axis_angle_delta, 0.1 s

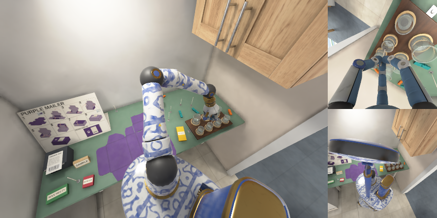R 2 -491 926, -31 -18 -93, 85 -49 -19, 0, tips 0 -9 147, 7 4 146, -7 4 147. Base. Head -54 50. Camera -15 88 1592, 38 -52 -77, -81 -59 0

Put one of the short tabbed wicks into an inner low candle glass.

position: -0.6 -0.5 0.0; rotation: -0.85 0.24 -0.47 0.9; gripper: 0.0; thumb: 0.0 0.2 -0.1; index: -0.3 -0.1 -0.2; middle: 0.3 -0.3 -0.2
base: 0.0 0.0 0.0
